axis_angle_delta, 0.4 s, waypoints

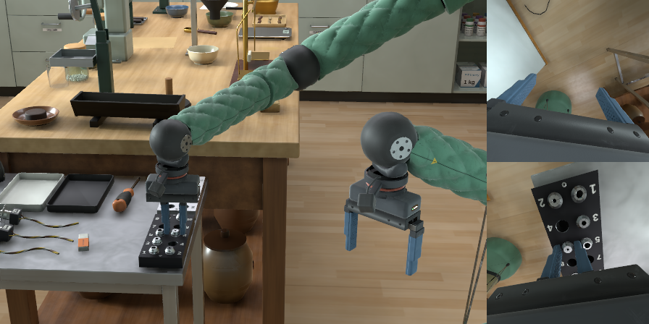R 897 -528 43, 0 0 -100, 64 -77 0, 24. L 887 -11 175, 0 0 -100, 0 -100 0, 110. Camera 1829 565 797, -67 -64 -39, -69 73 -1

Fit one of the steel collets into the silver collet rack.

right position: -0.1 0.0 -0.4; rotation: -0.57 -0.80 0.19 0.1
left position: 0.0 0.0 0.0
